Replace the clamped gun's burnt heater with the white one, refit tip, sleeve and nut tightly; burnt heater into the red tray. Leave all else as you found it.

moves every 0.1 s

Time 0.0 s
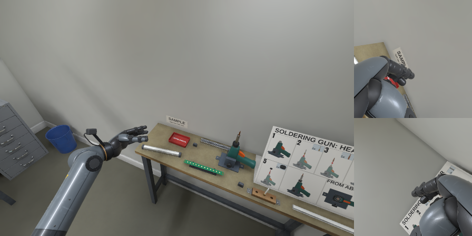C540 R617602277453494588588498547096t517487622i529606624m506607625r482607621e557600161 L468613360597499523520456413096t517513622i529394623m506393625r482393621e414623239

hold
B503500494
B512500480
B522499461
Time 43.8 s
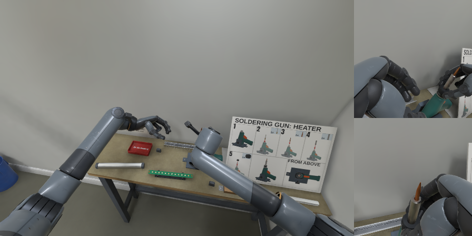C540 R527636375466589531566499575023t517527623i525567625m506566624r487540561e582607271 L487627374575554462455500411027t517475623i525432625m506432624r487459567e414609285

R502500502500455501500t502516496i499490498r500500497
R501501503499455500500
R501501503499457500500t501515496i499490497r500501498
R500500503500465501500
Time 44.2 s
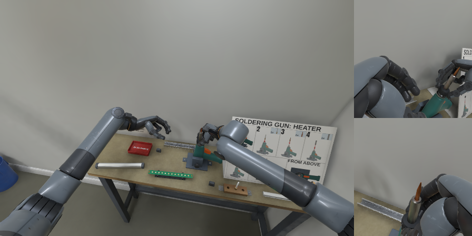C540 R527636375454589504508500600022t517528623i525567625m506566624r487541558e596596271 L487627374575554462455500411027t517475623i525432625m506432624r487459567e414609285

R500500503500475501500t501511497i499492498m500494498e509473512
R500500501500487501500t500504499i500498499m500498499 L499500500
R500500500500499501500t501500500i500501500m500501500r500499501
R500500499499510500500t500499500i500502500m500502500
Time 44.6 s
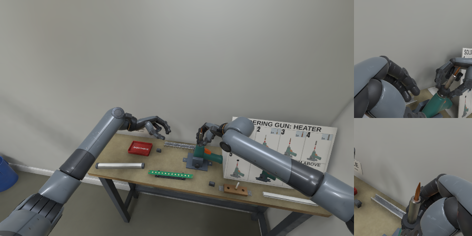C540 R527636375453588498495499600025t517526623i525568625m506567624r487541558e599589274 L487627374575554462455500411027t517475623i525432625m506432624r487459567e414609285

R500500498499519500500t500499500i500502500m500502500
R499500497500529500500t500498500i500502500m500502500
R499500497501538500500t500497500i500503500m500503500
R498499497501542500500t500498500i500502500m500502500e473529496 L501500499
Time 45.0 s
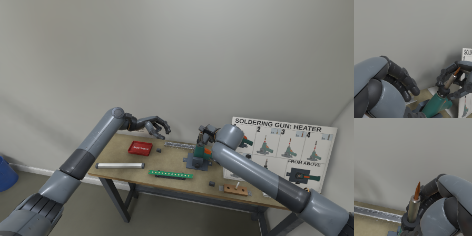C540 R527636374457588519540500592031t517524623i526571625m506571624r487540558e594599270 L487627374575554462455500411027t517475623i525432625m506432624r487459567e414609285

R497499498501543500500i500502500r500500501
R497500498500543500500r500500504 L500500500
R497500498500543500500r500500506e455511515
R497500499500543499500i500499499r500500506
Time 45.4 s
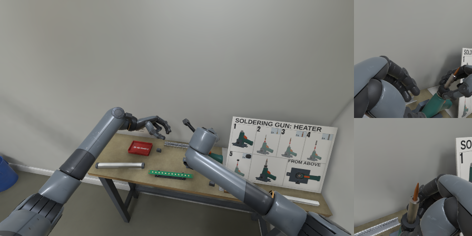C540 R527636374476588541587501550032t517523623i526572625m506571624r487540563e578607273 L487627374575554462455500411027t517475623i525432625m506432624r487459567e414609285

R496500499500541499500i500499500r500500504
R496499499500534499500t500499500
R497499499500525499500t500502500i500498500m500498500r500500501
R499500500500516499500t500504501i499494500m500496501r500500501
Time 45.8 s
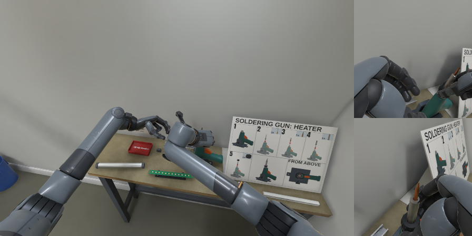C540 R526636374497588548600500507030t517524623i526570625m506570624r487540566e559606279 L487627374575554462455500411027t517475623i525432625m506432624r487459567e414609285

R500500500500510499500
R500500500500506500500t500505500i500500499m500495500
R500500500500501500500t500503499i500498499m500499499
R501500500500492500500t501508498i500495499m500497499r500500498e514501498
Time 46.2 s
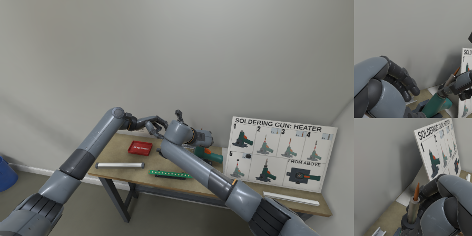C540 R526636374500588548600500502025t516526624i525568624m506568625r487540567e555605280 L487627374575554462455500411027t517475623i525432625m506432624r487459567e414609285

R502500500500481500500t502512497i499492499m500495498r500500497
R503500500500469500500r500500497
R504500500499460500500t501512497i499493498m500494498r500500497
R504500501499456500500i499493498r500500497e555498482 L500500500
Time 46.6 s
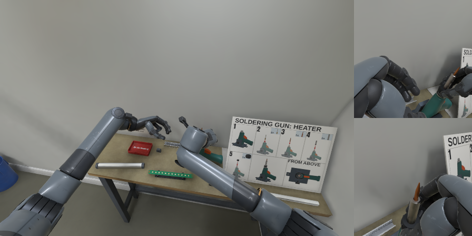C540 R527636374478588541587499548023t517527624i525567625m506566624r487540563e571608275 L487627374575554462455500411027t517475623i525432625m506432624r487459567e414609285

R503500502500455500500t501515496i499492498m500494498r500500497e553491484
R502500502500455500500t501517495i499492498m500494498r500500497
R502500502500455501500i499491498m500493498r500500497
R502500503499455501500e535472500
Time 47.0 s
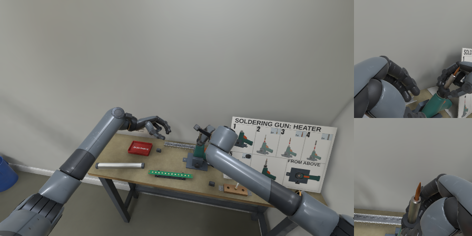C540 R527636375457589518538500592022t517528623i525567625m506567624r487540559e591602270 L487627374575554462455500411027t517475623i525432625m506432624r487459567e414609285

R500500503500456500500r500501498 L499500500
R500500503500464501500
R500500503500475501500
R500500502500487500500r500501499
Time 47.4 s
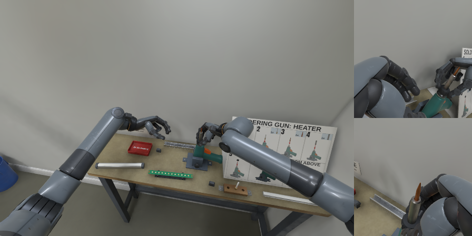C540 R527636375454589497492499600023t517527623i525566625m506566624r487541557e599590274 L487627374575554462455500411027t517475623i525432625m506432624r487459567e414609285

hold
R500500500t501514496i499492498m500494498r500502499
Rt501512497i500493499m500495499
Rt501510498i500494499m500496499
R500500500500501501500t500504499i500498499m500499499r500499500
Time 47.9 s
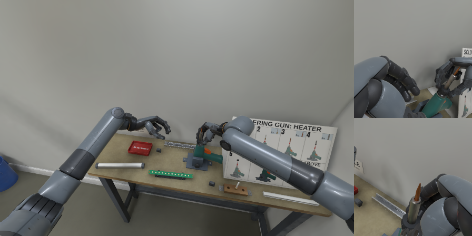C540 R527636375454589497491499600023t517527624i525567625m506566624r486543556e599589274 L487627374575554462455500411027t517475623i525432625m506432624r487459567e414609285

R500500500500503500500t500499500i500500499m500501500
R500501499500510500500i500501500
R500501498500518500500t500499500i500502500m500502500
R499500497500529500500t500498500i500503500m500503500
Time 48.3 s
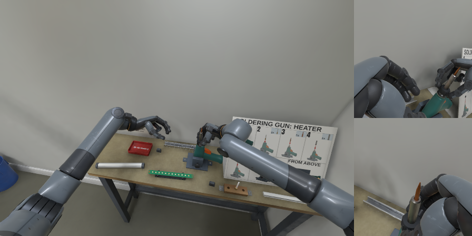C540 R527636375454589505511500599028t516525624i526569625m506569624r487542556e598593272 L487627374575554462455500411027t517475623i525432625m506432624r487459567e414609285

R499500496500538500500t500497500i500503500m500503500e482528491
R498499497500542500500i500502500m500501500e474526497 L500500500
R497499498501543500500r500499503 L500500500
R497500498501543500500m500501500r500499505
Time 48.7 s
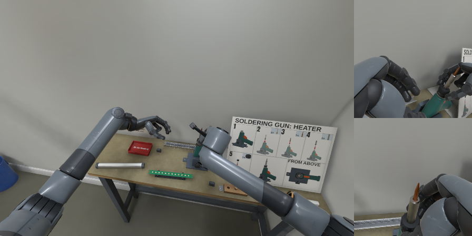C540 R527636374465588532567500574032t516522624i526571625m506570624r487541558e588604270 L487627374575554462454500411027t517475623i525432625m506432624r487459567e414609285

R496500498501543500500m500501500r500499505e455511514
R496500498500543500500r500499506e451504518
R496499499500541499500r500499505e448499519
R497499499500534499500r500500504e454495516
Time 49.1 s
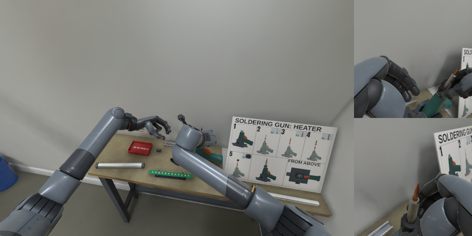C540 R526636374489588546597500523033t516522624i526571625m506571624r487540565e568607277 L487627374575554462455500411027t517475623i525432625m506432624r487459567e414609285

R498499500500525499500t500503500i500497500m500497500
R499500500500516499500t500505500i500495500m500495500
R499500499500510500500t500505500r500500501
R500499500500506500500t500505500i500495500m500495500
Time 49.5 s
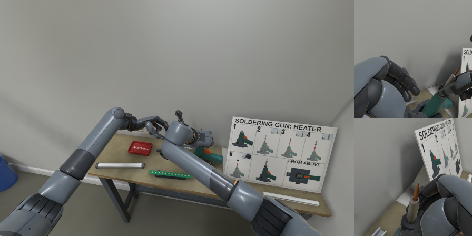C540 R526636374499588548600500502026t516525624i525568625m506568625r487540566e556605280 L487627374575554462455500411027t517475623i525432625m506432624r487459567e414609285

R500500500500501500500t501503499i500498499m500499499
R500500499500492500500t502510498i500496499m500497499r500500498
R502500500500481500500t502516496i499493498m500494498r500500497
R503500501500469500500t502516495i499491497m500492497r500500497e543507488
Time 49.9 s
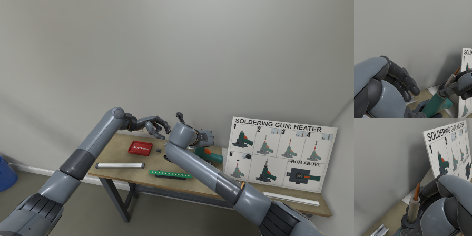C540 R527636374494588547599500513023t517527623i525567625m506567624r487540565e561606279 L487627374575554462455500411027t517475623i525432625m506432624r487459567e414609285

R504500501500460500500t501516495i499490497m500491497r500500497
R504500501500456500500r500500497
R503499501500455500500t502517496i499491498r500500497e552491483
R503499502500455500500m500493498r500500497
